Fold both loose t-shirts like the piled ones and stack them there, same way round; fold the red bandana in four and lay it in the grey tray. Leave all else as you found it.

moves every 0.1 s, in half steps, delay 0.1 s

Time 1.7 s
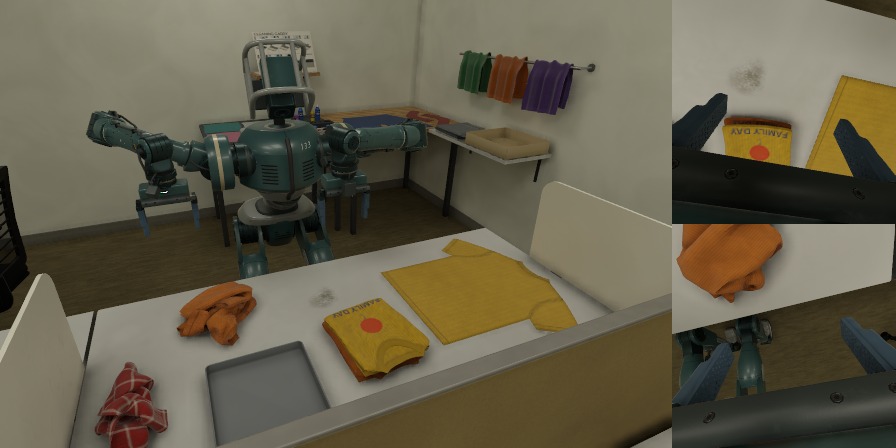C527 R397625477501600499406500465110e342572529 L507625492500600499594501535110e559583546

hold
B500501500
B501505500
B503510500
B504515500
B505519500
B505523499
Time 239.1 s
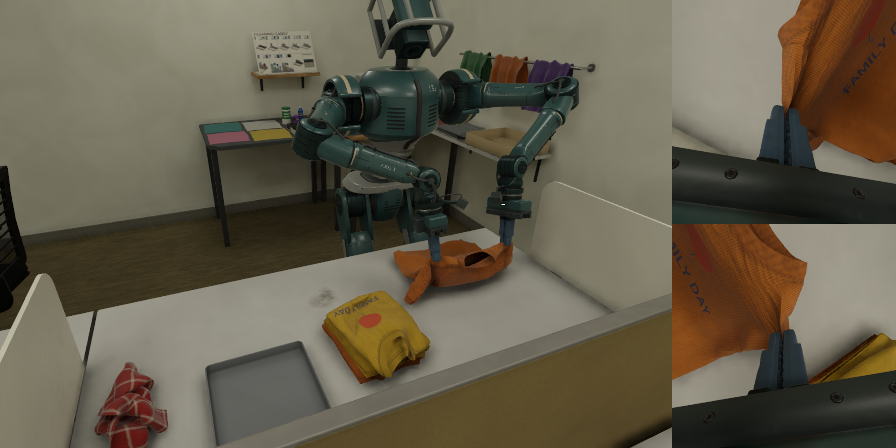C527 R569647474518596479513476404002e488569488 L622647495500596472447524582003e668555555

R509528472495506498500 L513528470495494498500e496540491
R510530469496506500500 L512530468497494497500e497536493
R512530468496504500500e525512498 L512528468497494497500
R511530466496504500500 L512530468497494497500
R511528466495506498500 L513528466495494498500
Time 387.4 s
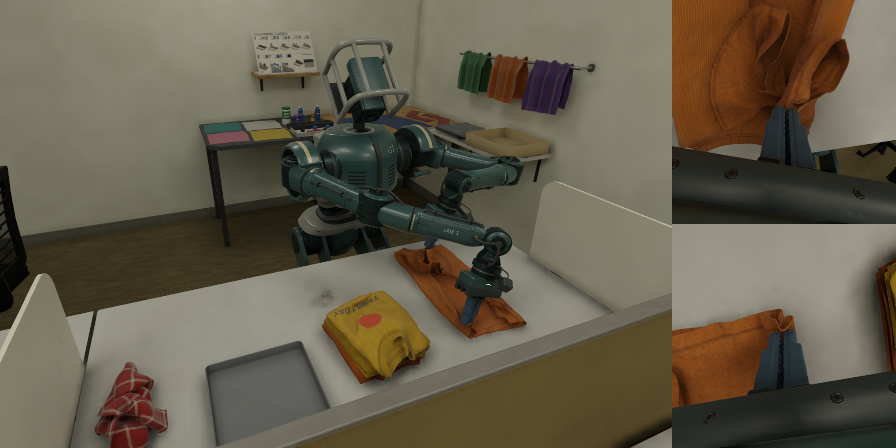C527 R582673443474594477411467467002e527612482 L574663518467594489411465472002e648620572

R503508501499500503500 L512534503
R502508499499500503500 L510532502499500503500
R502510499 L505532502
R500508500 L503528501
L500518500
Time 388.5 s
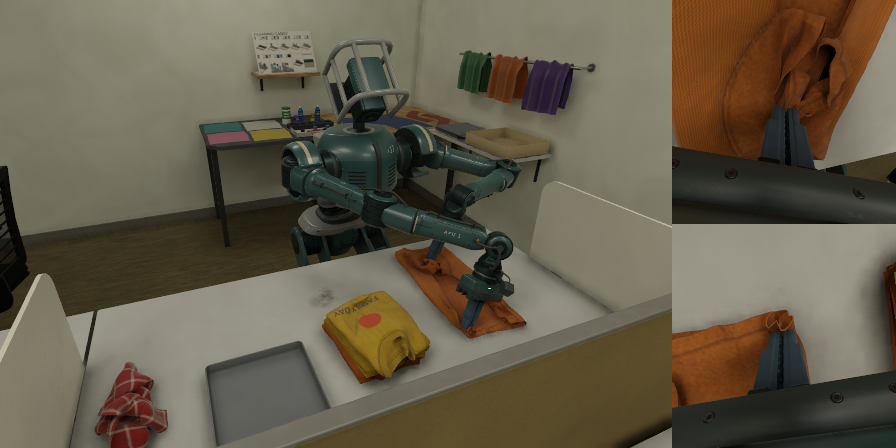C527 R583676443472593477412466467002e530614485 L576673519465593489411463472002e648624579

R515496504504500489500 L520498506
R516500506502500495510 L519502504500500500510
R516502506501500497500 L517504503501500497500
R511502504502500495513 L512502501500500496514
R507500501503500492500 L512500501500500491500
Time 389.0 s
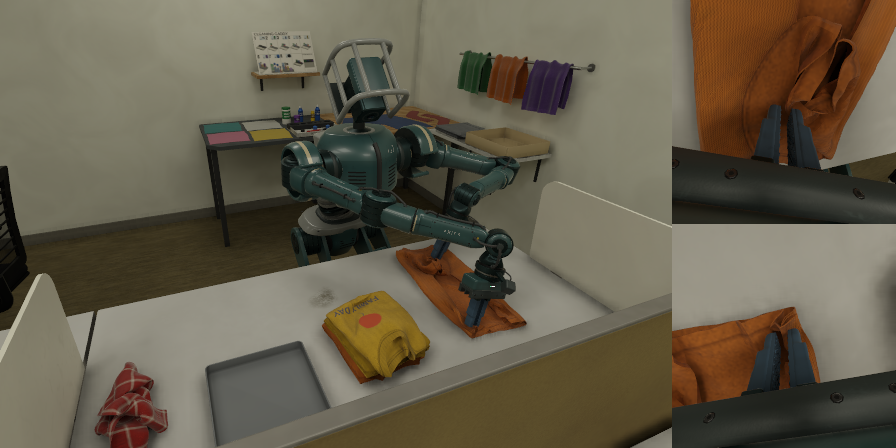C527 R587676444479596479410473467012e530613485 L581673520465593489411464472012e649623583

R509500500503500488503 L513500501501500488503
R512500503502498486500 L516500502501500488500
R515500504504500485500 L520500500501500487500
R516500506506500484500 L522500501500500485500
R517502508507500482500 L522500501501500482500
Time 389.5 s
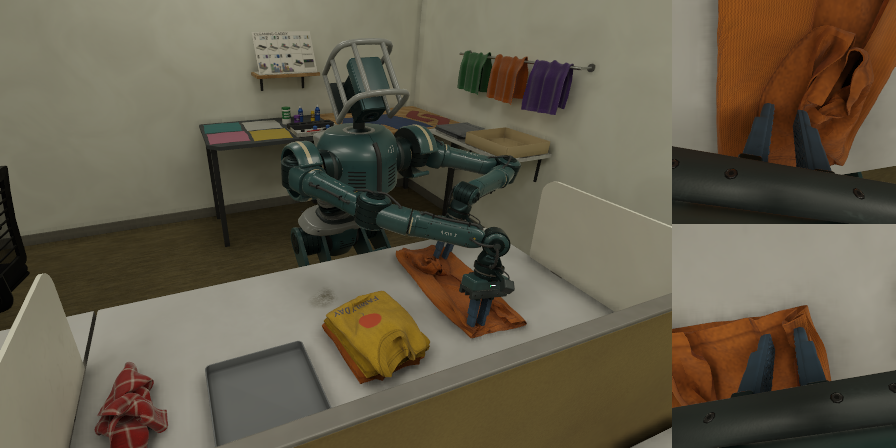C527 R590675445490598482407484466021e525613480 L585673520475596490408473472021e649622582

R518500507506500480500e477496477 L524500500501500482500
R520500506506500480500 L524498500501500482500e502486490
R520500506507500477500 L528500503502500479500e502486490
R518498507507500477500 L527496501502500479500
R509488505505500487500 L518486501
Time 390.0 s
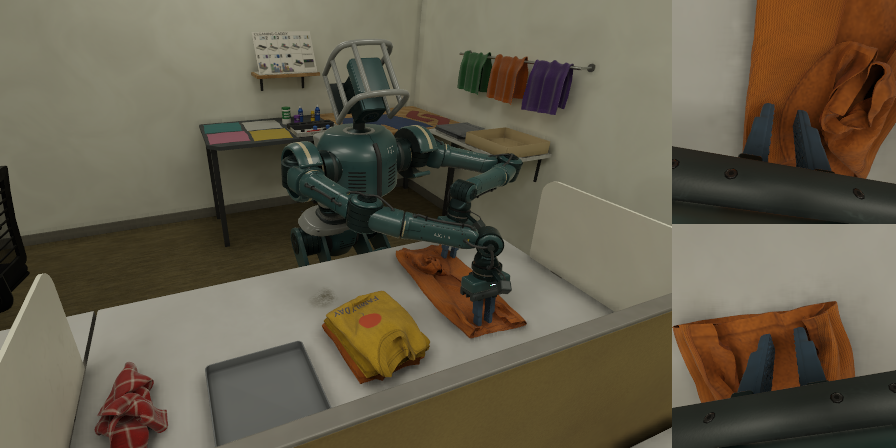C527 R595675446508599487406504465021e519613475 L592673521491599490405489472021e649620580

R500472504 L506470499500500496500
R494454505 L500456500
R487446506 L497446499
R487442506 L500442500
R489446505 L501446502
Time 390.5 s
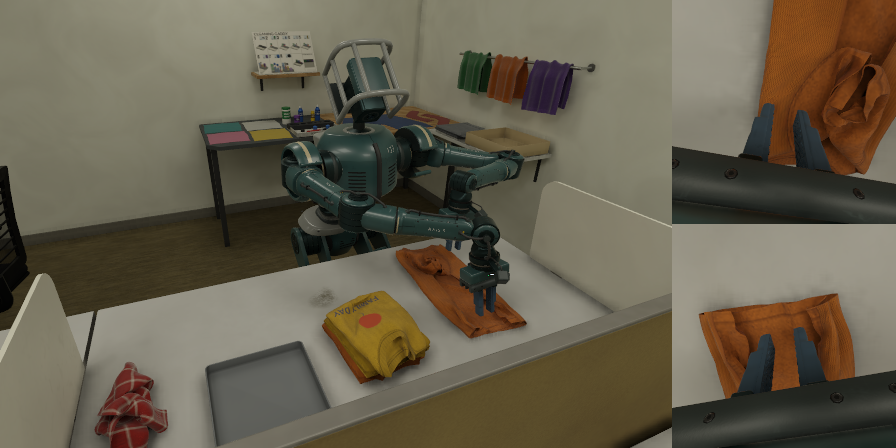C527 R595667448514598490407510466021e514609472 L594664521497600491404494472021e649616578

R493466503 L500466500
hold
R500500500
hold
hold
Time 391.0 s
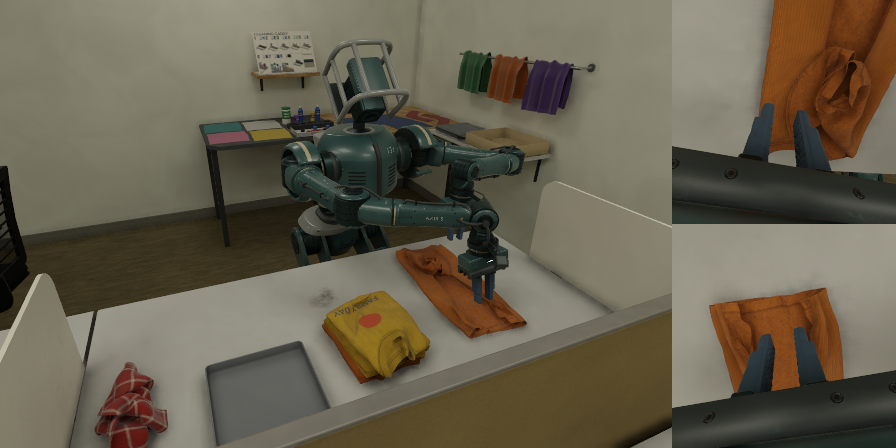C527 R593659448514598490407510466021e512606470 L594656521497600491404494472021e649613577

hold
R496502502500492500503 L497500499
R491502504500484500507 L492500497502502499495
R485502506498476501500 L484500494504502498500
R484500507498472501505 L482502493504502498496
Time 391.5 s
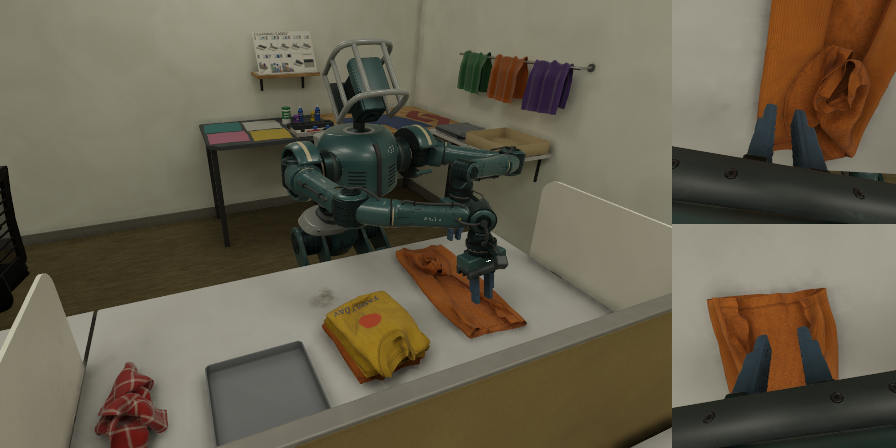C527 R592659449515598490410510458028e511606470 L593656520497600492404495472016e649613576

R482500508498468501500e475494487 L482502493504500498500
R483502510498468501504 L480502494504500498497
R484502509499468503500 L479500492504500498500
R484502507499468503505 L479500492504502498500
R484502507499468503500 L479502492504502498500
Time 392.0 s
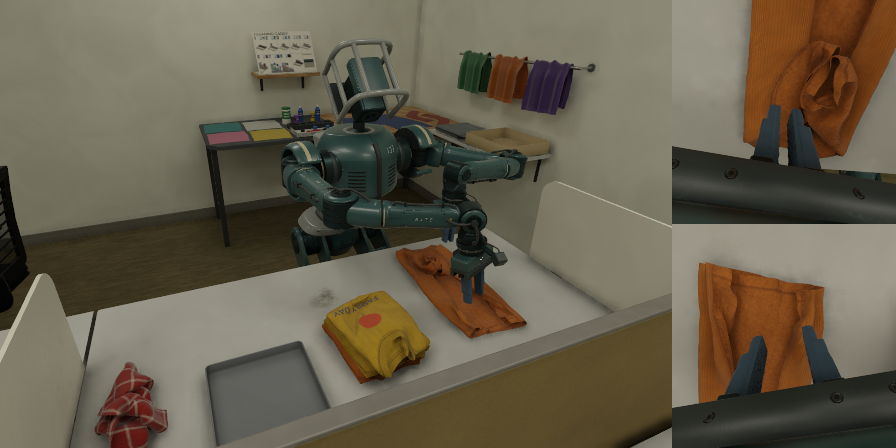C527 R588659451516598493425508434041e505605467 L587657518498600495404497473009e647613568

R484502509498468501504 L479502492504500498497
R486502508498468501500 L481502491504500498500
R486502508498468501504 L479502492504502498495
R486504508499470503500 L479504492504502498500
R489504509499468503500 L479504492
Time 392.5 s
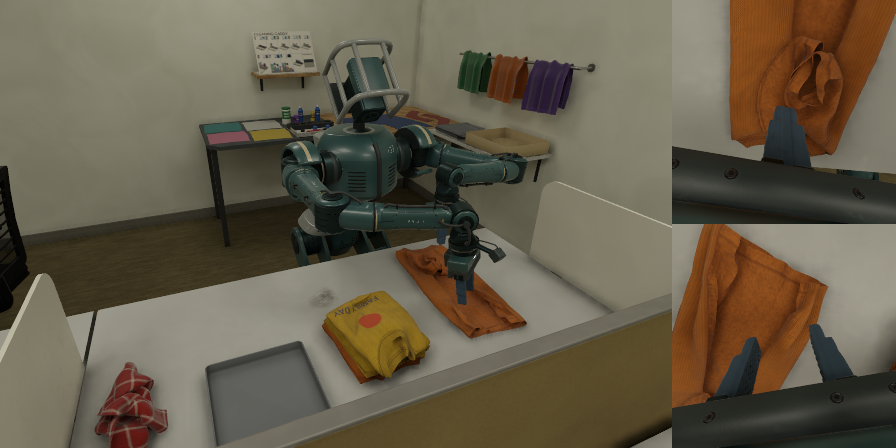C527 R584660453517598496448506415050e500607465 L582657516500600499403500474000e644613559

R488504508498468501500 L476502491
R486504508498468501505e485496496 L475502489
R487504510499468503500 L475504487e486494473
R487506510499470503500 L475506487e483492472
R487508510498468501500 L473506488e484502474
